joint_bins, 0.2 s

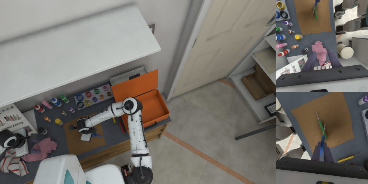R joints 100 17 -115 106 94 -67 27, 389 -42 64, 0 0 -100, 85 -52 0, 13. L joints 112 57 -101 114 104 -92 -34, 407 253 218, 0 0 -100, -100 0 0, 50. Torso joints 352. Base. Camera 63 -234 1281, 38 -15 -91, -38 -93 -1

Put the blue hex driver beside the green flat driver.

124 115 130 117 130 127 103 19 128 128 128 128 128 128 128 99 128 128 128 128
